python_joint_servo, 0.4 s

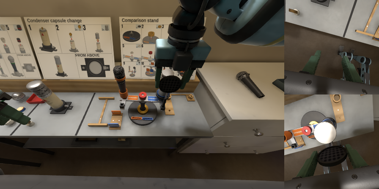R joints 140 26 -81 105 -69 102 -96, 440 -81 261, -1 0 -100, -4 -100 0, 67. L joints 144 85 -86 134 -71 107 -126, 334 374 211, 0 1 -100, 5 -100 -1, 52. Torso joints 325. Base. Head 1 49. Camera 218 1 462, 66 1 -75, 2 -100 0
right.servo_j([2.445, 0.462, -1.409, 1.834, -1.211, 1.776, -1.670])
right.gripper.move(0.067)
left.servo_j([2.518, 1.492, -1.503, 2.332, -1.238, 1.869, -2.200])
left.gripper.move(0.052)
torso.move(0.325)
base.move(0.000, 0.000, 0.000)
head.move(0.018, 0.851)

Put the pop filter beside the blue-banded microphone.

right.servo_j([2.414, 0.472, -1.423, 1.866, -1.243, 1.751, -1.660])
right.gripper.move(0.057)
head.move(0.021, 0.850)
